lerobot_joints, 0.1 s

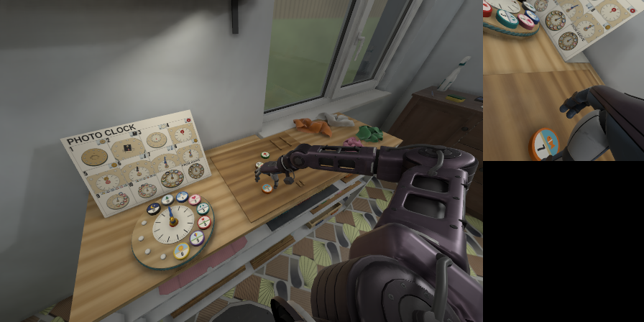R joints 99 84 -122 108 89 -31 -8, 438 -339 56, 0 0 -100, 88 47 1, 63, tips 12 1 104, 20 77 106, 5 77 105, -8 34 55, -18 33 50. Torso joints 608. Base. Camera 122 -45 556, 64 -37 -67, -50 -87 0
{"j1.pos": 99.3, "j2.pos": 84.5, "j3.pos": -121.6, "j4.pos": 107.6, "j5.pos": 88.7, "j6.pos": -31.4, "j7.pos": -7.6, "grip.pos": 79, "thumb_x.pos": 12.2, "thumb_y.pos": 1.2, "thumb_z.pos": 104.4, "index_x.pos": 19.9, "index_y.pos": 77.1, "index_z.pos": 105.5, "middle_x.pos": 5.1, "middle_y.pos": 77.0, "middle_z.pos": 105.4, "ring_x.pos": -8.4, "ring_y.pos": 34.0, "ring_z.pos": 55.0, "little_x.pos": -18.1, "little_y.pos": 33.0, "little_z.pos": 50.1, "t1.pos": 608.0, "forward.pos": 0.0, "left.pos": 0.0, "turn_left.pos": 0.0}

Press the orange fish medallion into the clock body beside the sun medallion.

{"j1.pos": 99.1, "j2.pos": 84.7, "j3.pos": -121.3, "j4.pos": 106.3, "j5.pos": 92.0, "j6.pos": -32.1, "j7.pos": -12.4, "grip.pos": 79, "thumb_x.pos": 12.2, "thumb_y.pos": 1.1, "thumb_z.pos": 104.4, "index_x.pos": 19.9, "index_y.pos": 77.5, "index_z.pos": 105.4, "middle_x.pos": 5.1, "middle_y.pos": 77.2, "middle_z.pos": 105.4, "ring_x.pos": -8.4, "ring_y.pos": 34.0, "ring_z.pos": 55.1, "little_x.pos": -17.8, "little_y.pos": 33.0, "little_z.pos": 49.6, "t1.pos": 608.0, "forward.pos": 0.0, "left.pos": 0.1, "turn_left.pos": 0.0}
